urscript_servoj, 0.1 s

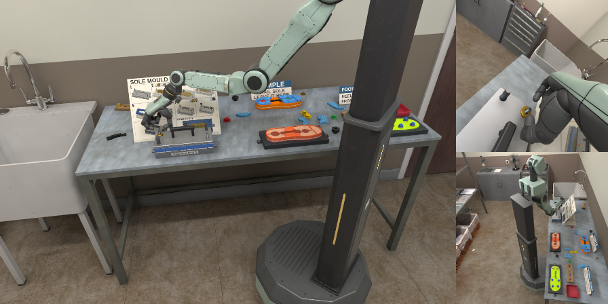R joints -18 30 62 18 -59 -31, 699 284 92, -1 1 -100, 72 70 0, 22, tips 22 27 129, 22 85 130, 8 52 89, -13 48 79. Torso joints 790. Base. Camera -354 1068 825, 53 -63 -57, -79 -62 -4
servoj([-0.3225, 0.5172, 1.0792, 0.3201, -1.0276, -0.5332])
rq_move(206)
set_thumb([0.022, 0.027, 0.129])
set_index([0.022, 0.085, 0.130])
set_middle([0.008, 0.052, 0.089])
set_ring([-0.013, 0.048, 0.079])
set_torso([0.790])
set_base([0.000, 0.000, 0.0000])

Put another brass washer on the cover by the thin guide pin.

servoj([-0.3225, 0.5181, 1.0989, 0.3167, -1.0495, -0.5258])
set_thumb([0.022, 0.028, 0.129])
set_base([0.000, 0.000, -0.0004])
